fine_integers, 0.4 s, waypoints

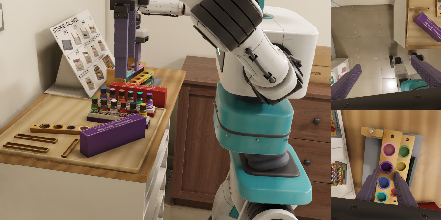R 445 -570 87, -1 -1 -100, -95 32 0, 39. L 369 239 368, 0 0 -100, 0 -100 0, 128. Base. Camera 267 1065 631, 1 -91 -41, -100 -4 6
44471,-56968,8694,18215,-25501,12,3948,36936,23902,36788,31408,23,16,12800,0,0,0

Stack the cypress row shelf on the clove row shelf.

44477,-56969,8587,18217,-25509,-91,5448,36971,23874,36799,31411,25,10,12800,0,2,-1
